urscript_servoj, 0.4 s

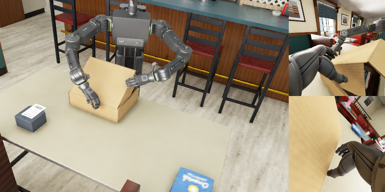R joints 80 35 -96 57 118 -48 -51, 649 -190 92, 0 0 -100, 51 86 0, 59, tips 12 3 105, 18 75 106, 3 76 105, -10 76 102, -23 76 91. L joints 75 35 -80 72 141 -55 -28, 559 33 217, -44 -58 -68, -61 75 -25, 69, tips 12 2 104, 18 -80 106, 4 -80 105, -10 -81 102, -23 -79 90. Torso joints 729. Base. Camera 1856 28 1031, -82 6 -58, 0 100 9
servoj([1.4031, 0.6089, -1.6747, 0.9999, 2.0586, -0.8418, -0.8837]) # right
rq_move(68) # right
set_thumb([0.012, 0.003, 0.105]) # right
set_index([0.018, 0.075, 0.106]) # right
set_middle([0.003, 0.076, 0.105]) # right
set_ring([-0.010, 0.076, 0.102]) # right
set_little([-0.023, 0.076, 0.091]) # right
servoj([1.3078, 0.6076, -1.3886, 1.2566, 2.4575, -0.9622, -0.4828]) # left
rq_move(36) # left
set_thumb([0.012, 0.002, 0.104]) # left
set_index([0.018, -0.080, 0.106]) # left
set_middle([0.004, -0.080, 0.105]) # left
set_ring([-0.010, -0.081, 0.102]) # left
set_little([-0.023, -0.079, 0.090]) # left
set_torso([0.729])
set_base([0.000, 0.000, 0.0000])

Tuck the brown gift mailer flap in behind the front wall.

servoj([1.4061, 0.6071, -1.6790, 1.0110, 2.0522, -0.8353, -0.8692]) # right
set_thumb([0.013, 0.004, 0.105]) # right
set_middle([0.003, 0.075, 0.105]) # right
set_little([-0.023, 0.077, 0.091]) # right
servoj([1.4658, 0.7028, -1.4353, 1.4501, 2.3513, -0.9669, -0.3157]) # left
rq_move(34) # left
set_thumb([0.013, 0.002, 0.104]) # left
set_little([-0.024, -0.082, 0.089]) # left
set_base([0.000, 0.000, 0.0001])
